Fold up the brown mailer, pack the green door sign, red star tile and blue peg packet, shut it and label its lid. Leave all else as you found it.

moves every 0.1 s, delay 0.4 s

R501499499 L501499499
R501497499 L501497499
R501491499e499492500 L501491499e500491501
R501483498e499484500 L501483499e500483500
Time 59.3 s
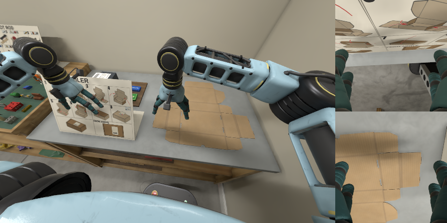C552 R504589319500600500402500520112t519434631i519566631m481566631r481434631e574543289 L411591328500600500598500480112t519566631i519434631m481434631r481566631e377554262

R501475498e499477500 L501474498e500477501
R501472498e499476500 L501471498e500476502
R501473499e498476500 L501472499e500477502
R500478499e499479500 L500478499e500478501
R500480499e499480501 L500479499e500479500
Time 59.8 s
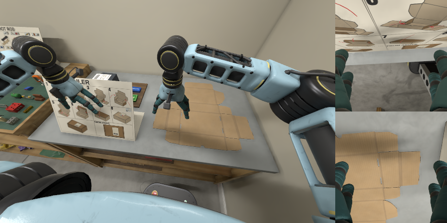C552 R504588319500600500402500520112t519434631i519566631m481566631r481434631e574543288 L412590328500600500598500480112t519566631i519434631m481434631r481566631e377555262

R501476499e499477501 L501476499e500476500
R501473499e499474500 L501473499e500473501
R501474498e499475500 L501474498e500473500
R501477498e499477500 L501476498e500475500
R501481499e500480500 L501481498e500478500
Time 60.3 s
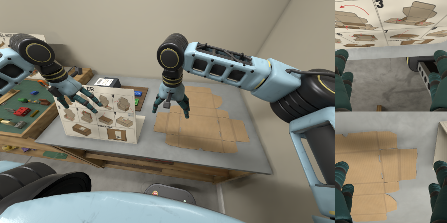C552 R504587319500600500402500520112t519434631i519566631m481566631r481434631e574543288 L411589328500600500598500480112t519566631i519434631m481434631r481566631e377555262

R501488499e500485501 L501488499e500483500
hold
hold
hold
hold
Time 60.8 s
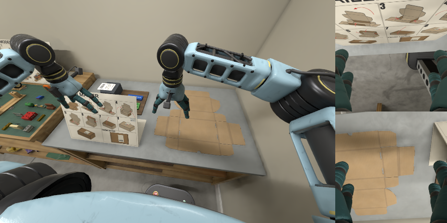C552 R504588319500600500402500520112t519434631i519566631m481566631r481434631e574543288 L411590327500600500598500480112t519566631i519434631m481434631r481566631e377554262

hold
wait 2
Re500500500 Le501505502
hold
Re500500500 Le501510503
hold
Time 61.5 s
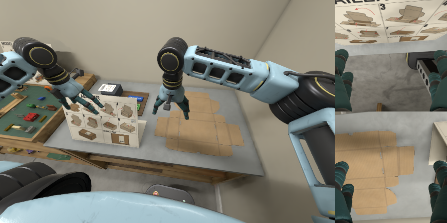C552 R504589319500600500402500520112t519434631i519566631m481566631r481434631e574543288 L411591328500600500598500480112t519566631i519434631m481434631r481566631e377554262

Le502512504
Le503515505
Le504519506
Le505518507
hold
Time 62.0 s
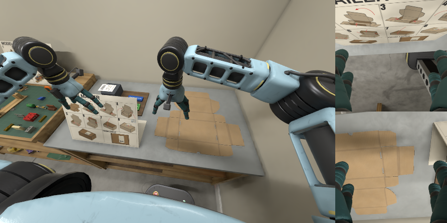C552 R504589319500600500402500520112t519434631i519566631m481566631r481434631e574543288 L411591328500600500598500480112t519566631i519434631m481434631r481566631e377557262

hold
hold
hold
R515507510504499500500t500511500i500490500m500490500r500510500 L519511485502506500500t500489500i500511500m500511500r500489500
R529514522508497500500t500512500i500488500m500488500r500512500 L537523473503511500500t500488500i500512500m500512500r500488500e503526489
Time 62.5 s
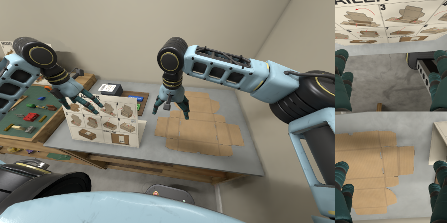C552 R504589319500600500402500520112t519434631i519566631m481566631r481434631e574543288 L412591328500600500598500480112t519566631i519434631m481434631r481566631e379565265

R540520530511496500500t500511500i500489500m500489500r500511500 L551532464504516500500t500489500i500511500m500511500r500489500e504528486
R543520532512496500500t500510499i500490499m500490499r500510499 L555532464504517500500t500489499i500511499m500511499r500489499e503518489
R543521532512496500500t500511500i500489500m500489500r500511500 L559531468504520500500t500489500i500511500m500511500r500489500e501502500
R541520531512496500500t500511500i500489500m500489500r500511500 L561530475504522500500t500489500i500511500m500511500r500489500e498483514
R537519529512496500500t500505500i500489500m500489500r500511500 L557527482504523500500t500488500i500512500m500512500r500488500e504489525
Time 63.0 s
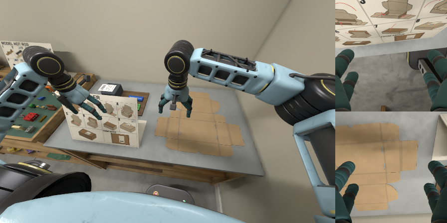C552 R511592324500600505402499518095t519445631i519556632m481556632r481444632e578544288 L419596322500600502596501472096t519555631i519444631m481444631r481556632e380570263

R534517526511497500500t500504500i500496500m500496500r500504500 L553523489504522500500t500489500i500511500m500511500r500489500e517518531
R533517526510497500500t500504500i500496500m500496500r500504500 L555520494504522500500t500498500i500504500m500504500r500496500e528539536
R536518528511497499500t500506499i500491499m500491499r500509499 L561521494505524501500t500487498i500520497m500520497r500480497e540547539
R540520530512497500500t500502500i500498500m500498500r500502500 L565522493507528502500t500499500i500502500m500502500r500498500e547546537
R542520531512496500500t500509500i500488499m500488499r500512499 L567522496509534504500t500486497i500520496m500520496r500480496e553541535
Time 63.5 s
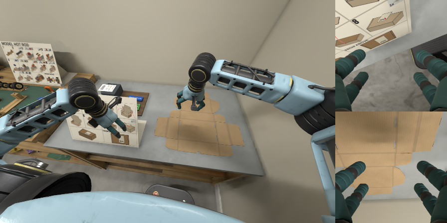C552 R528601339499597522401496512067t519458631i519542631m481542631r481458631e590548283 L444610311499600509582506443063t519538631i519459631m481459631r481541631e380569266

R542521531512496500500t500499500i500502500m500502500r500498500 L563519503510539507500t500503501i500496501m500496501r500504501e552528535
R542520532513496500500t500498500 L553514513510544511500e543504540
R541521532513496500500i500505500m500505500r500495500 L541509523511547515500e534488539
R541521533513496500500 L532504530511549517500t500503500e527482534
R541521532513497500500 L527502533511549517500i500498500m500498500r500502500e522483526
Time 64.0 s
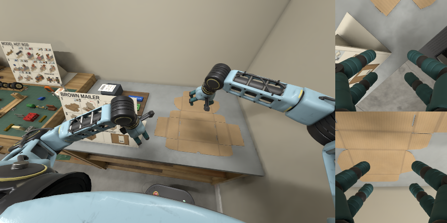C552 R544610353498593538400495506051t519466631i519533631m481533631r481467631e599553278 L471620309501598518550515415035t519526630i519475630m481475630r481525630e398589282

R541521532513497499500 L525501533511549517500e518483521
R536517527511497499500 L524501534512549517500
R523511517 L524501534512549517500
R510504507504499500500 L524501537512549518500
L522500542512549519500
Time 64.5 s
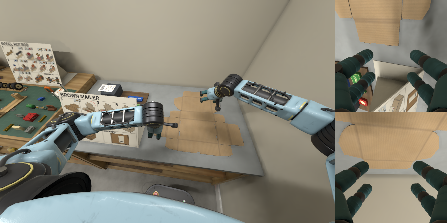C552 R562620368495584554400494499059t519462631i519538631m481538631r481462631e603559273 L488623321496594535476533409050t519533631i519468631m481467631r481532631e414587297

L518500550511546518500
L512499560510539517500
L507498568509531515500
R499499499 L503497572509526514500
L500497563508520512500
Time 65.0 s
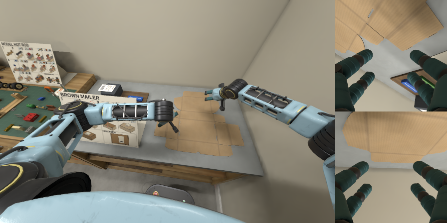C552 R570624374494580560400495496059t519462631i519538631m481538631r481462631e604562272 L500624338504586552413529459050t519533631i519467631m481467631r481533631e421580305

L499497540505512507500
L498498517
hold
hold
hold
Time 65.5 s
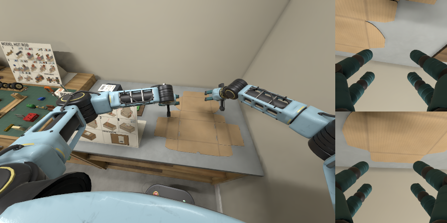C552 R570624374494580560400495496059t519462631i519538631m481538631r481462631e604562272 L503624367509580559400509503050t519533631i519467631m481467631r481533631e426573309

hold
hold
R499499498
hold
hold
R499499499 L499499499
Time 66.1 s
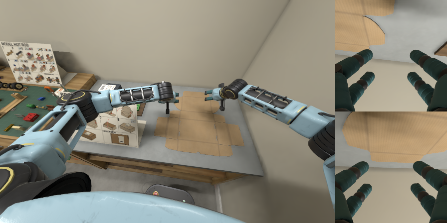C552 R570624374494579560400495496059t519462631i519538631m481538631r481462631e604562272 L503623369509580560400508505050t519533631i519467631m481467631r481533631e426572309

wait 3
Re498510500
Re497523497
Re496531494
Re492537494
Re489536494
Re486536494
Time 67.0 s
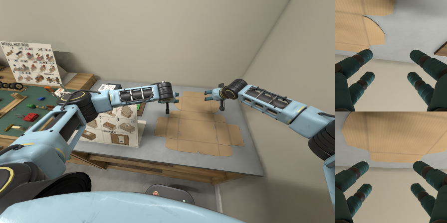C552 R570623374494579560400495496059t519462631i519538631m481538631r481462631e604563272 L503623369509580560400508505050t519533631i519467631m481467631r481533631e426572309

Re483535495
Re479535496
R499499499e476533496
Re472531497
R499500499e477522498
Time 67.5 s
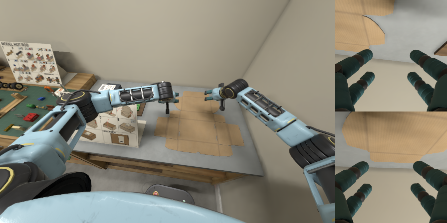C552 R570623374493580560400495496059t519462631i519538631m481538631r481462631e601578269 L503623369509580560400508505050t519533631i519467631m481467631r481533631e426572309

Re486512500
R500500499
hold
hold
hold
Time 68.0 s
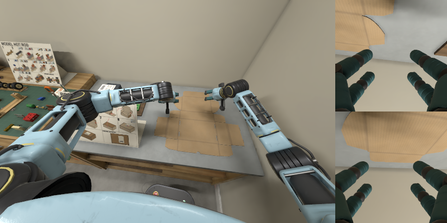C552 R570623374493580560400495496059t519462631i519538631m481538631r481462631e591592267 L503623369509580560400508505050t519533631i519467631m481467631r481533631e426572309

R516511491500502500500 L501519502501504500500
R533523484500505500500 L503538506501507500500
R545532479500506500500 L505552508501510500500
R548533478500507500500 L506553507501510500500
R548534477500507500500 L503551505501508500500
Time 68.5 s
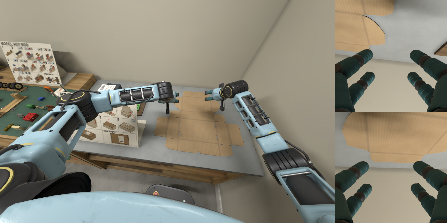C552 R570623374494579560400495496059t519462631i519538631m481538631r481462631e590593267 L503623369510580560400508505050t519533631i519467631m481467631r481533631e426572309

R546534478500507499500 L502546503
R538538481500505499500 L500536501e511512496
R529541486500504499500 L500526499500501499500
R516537491 L499515499
R506528496
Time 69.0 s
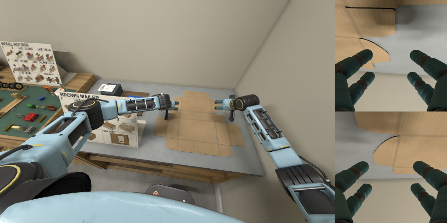C552 R590638365499580561400495506059t519462631i519538631m481538631r481462631e597597256 L505645373517579559402507518050t519533631i519467631m481467631r481533631e429580307

R500516498 L499501499
hold
hold
hold
hold
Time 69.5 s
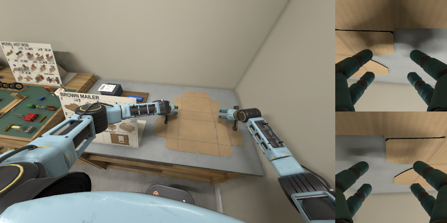C552 R600654361503580561401496510059t519462631i519538631m481538631r481462631e599599251 L505654373518579559402508519050t519533631i519467631m481467631r481533631e432584306

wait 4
L500500499
R500501499500500501500 L500503499
R500504499 L499505499
R500505499500499502500 L499506499500501500500
R500506498 L499505499
R500505498500499501500 L499505499
R500505498500499501500 L499505499500500499500
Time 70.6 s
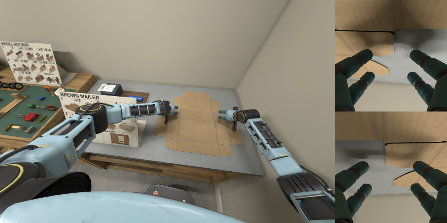C552 R600655361503580560401496510059t519462631i519538631m481538631r481462631e598600251 L505655373518579559402508519050t519533631i519467631m481467631r481533631e433584306

R499498499500500500500 L499499499500500500500
hold
hold
hold
hold
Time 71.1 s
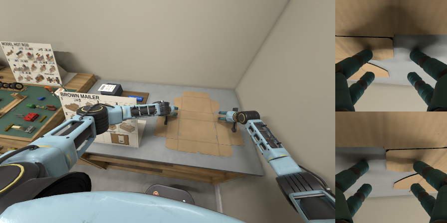C552 R600657361500579561401494509059t518462631i519538631m481538631r481462631e598600252 L505657374518579559402508520050t518533631i519467631m481467631r481533631e434585306

hold
R496499496501499501500 L503500495500500499500
R492500494501499502500 L505500491500500498500
R489500491501498502500 L508500488
R488500491 L507501488
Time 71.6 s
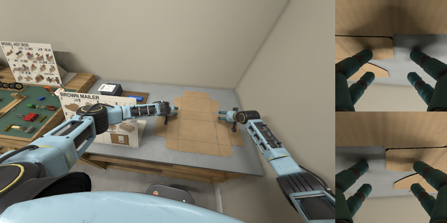C552 R600656360501580560401494509059t519462631i519538631m481538631r481462631e598600251 L505656373518579558402508520050t519533631i519467631m481467631r481533631e433584305

R488500491500499501500 L508501489500501499500
R489501491500499502500 L508501488
R489501490 L507502488
R490501489 L506502487
R492502490 L505502489
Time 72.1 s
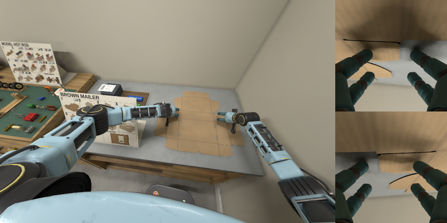C552 R597656358498579561401492507060t518462631i519538631m481538631r481462631e599601249 L507656370519579558402509520050t518533631i519467631m481467631r481533631e433585305

R495502493 L503502491
Rt501501500 Lt501499501
hold
R499502498
Lt502498500
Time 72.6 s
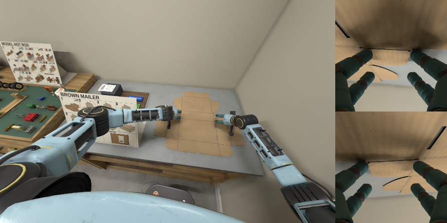C552 R593656354497579562401491507060t518461631i519538631m481538631r481462631e599602245 L510657366520579558403509521051t518534631i519467631m481467631r481533631e434586305

hold
Rt501502500 B499501499
B493505494
B482514486
B470524476
Rt502499501 B462531470
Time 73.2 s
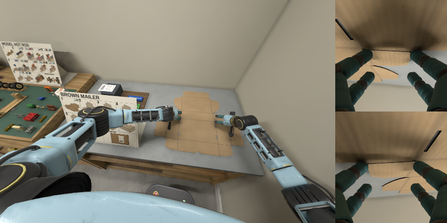C552 R592656354497579562401491506060t518461631i519538631m481538631r481462631e600602244 L511656365520579559403509521050t518533631i519467631m481467631r481533631e434587305

Lt502500500 B459534467
Rt502499501 B461532469
B468527474
Lt501502500 B478518482
hold
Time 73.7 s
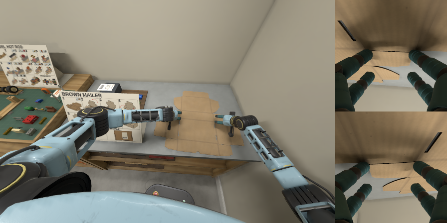C552 R591656353497579562401491506058t519463631i519538631m481538631r481462631e601602247 L510656364520579558403509521048t519531631i519467631m481467631r481533631e434587306

Rt500499500 Lt500503500
hold
Rt500498500
Rt500496500 Lt500501501
Rt500495500
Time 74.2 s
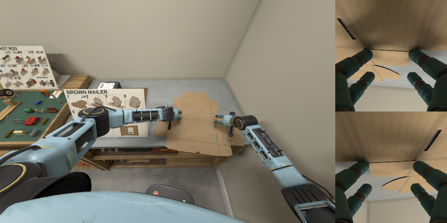C552 R593656354497579562401491506059t520463632i519538631m481538631r481462631e601603245 L512656365520579558403510521048t520531631i519467631m481467631r481533631e435587306

L500503501500500499500t499502501
Rt500495500
hold
hold
R501500497t500495500 L501500496500500500500
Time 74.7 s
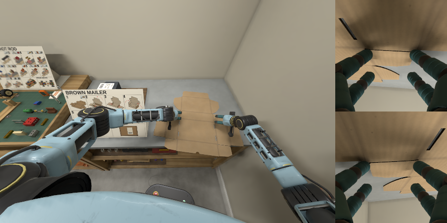C552 R592656354497579561401491507058t519464631i519538631m481538631r481462631e600602245 L511656365520579558403509521050t519533631i519467631m481467631r481533631e434587305

R503500494500499500500 L503500491500499500500
R508500491500497500500 L507500483500497500500
R512500489500495500500t500497501 L510500476500495499500
R515500487500494500500 L513500470500494499500t501500500
R517500487500493500500 L515500468500494500500t501499500
R516500488500493500500t500499500 L515501469500494500500
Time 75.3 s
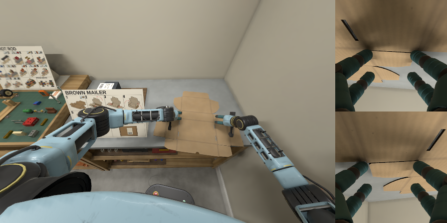C552 R592656353497579561401491506060t519461631i519538631m481538631r481462631e600602243 L511656363519579558402509520051t518534631i519467631m481467631r481533631e434587304

R515500489500494501500t501500500 L515501472500494500500t501498500
R511500491500495500500t501501500 L511501477500495500500
R508500493 L508500483500496499500
Rt500501500 L504501490t501498500
Rt500501500 L502501495t500497500
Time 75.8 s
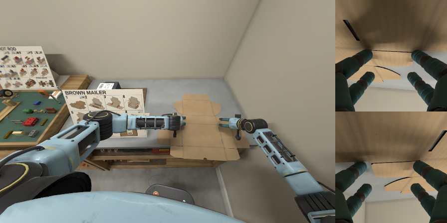C552 R598656348491579561400491497062t518459632i519538631m481538631r481462631e605599239 L516656352514579559401509512052t518535631i519467631m481467631r481533631e437590303

hold
Rt500501499
hold
R499498499t501502500 L500499500
R493486495498500500500 L495490506499500498500
